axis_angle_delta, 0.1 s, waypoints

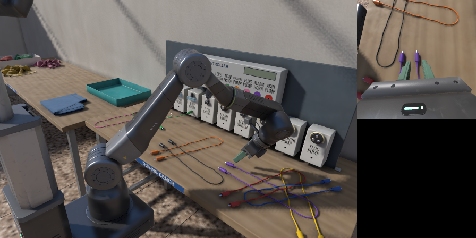R 520 -246 59, -7 57 -82, 99 11 0, 30. Base. Camera -241 -637 615, 65 63 -43, 70 -71 1

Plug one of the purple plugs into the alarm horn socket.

position: 0.0 0.0 -0.3; rotation: -0.75 0.31 0.58 0.2
base: 0.0 0.0 0.0
